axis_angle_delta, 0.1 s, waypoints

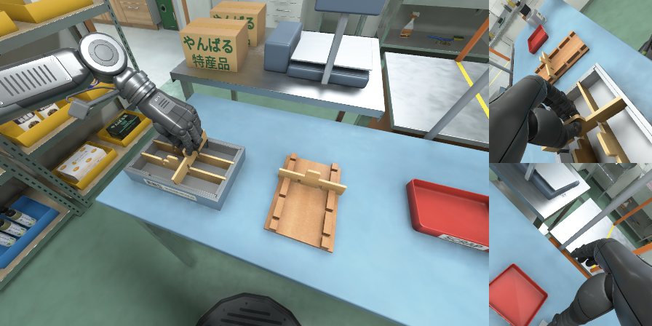R 399 -436 303, 0 0 -100, 100 0 0, 96, tips 15 -12 123, 21 106 124, 4 106 125, -13 107 122, -28 104 102. L 464 203 99, 7 -8 -99, 27 96 -6, 2, tips 16 -39 124, 21 -56 126, 5 -56 126, -13 -50 122, -27 -52 110. Base. Camera 162 11 448, 61 11 -78, 14 -99 -3

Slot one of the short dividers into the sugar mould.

right position: 0.0 0.0 -0.1; rotation: -0.58 -0.82 -0.02 0.1; thumb: 0.0 0.0 0.0
left position: 0.4 -0.1 -0.8; rotation: 0.31 0.95 0.05 3.2; gripper: 0.1; thumb: 0.1 -0.8 -0.2; index: 0.0 0.5 -0.2; middle: 0.0 0.3 -0.1; ring: 0.0 0.0 0.0; little: 0.0 0.0 0.0
base: 0.0 0.0 0.0
